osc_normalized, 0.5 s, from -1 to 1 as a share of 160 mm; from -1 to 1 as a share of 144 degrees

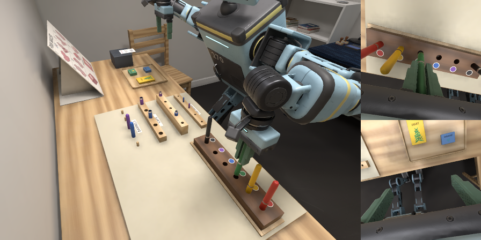R 340 -207 244, 0 0 -100, 0 -100 0, 110. L 443 512 128, 1 0 -100, 0 -100 0, 14. Base. Camera 759 741 534, -38 -68 -63, -88 47 2

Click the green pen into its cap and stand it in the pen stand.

[0.000, 0.000, 0.000, 0.000, 0.000, 0.000, -1.00, -0.002, -0.001, -0.055, 0.000, 0.000, 0.000, 0.99, 0.000, 0.000, 0.000]
